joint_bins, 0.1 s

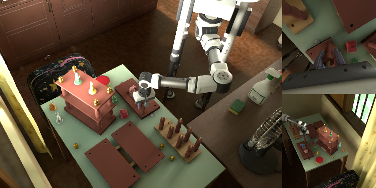R joints -28 89 98 110 -87 -82 57, 656 -211 98, 0 0 -100, 66 -75 0, 33. Torso joints 661. Base. Camera 1466 -3 1276, -59 -17 -79, -33 94 5

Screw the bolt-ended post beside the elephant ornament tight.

127 126 126 129 130 127 84 76 127 128 128 128
